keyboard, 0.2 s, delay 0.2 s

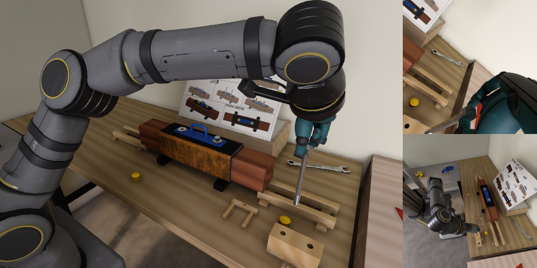R 177 225 331, 0 100 0, 74 0 68, 5, tips 15 26 90, 15 50 91, 5 37 53. Base. Camera 1348, -1 48 88, 100 2 0

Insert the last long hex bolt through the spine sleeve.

> a27 w45 q4 x5
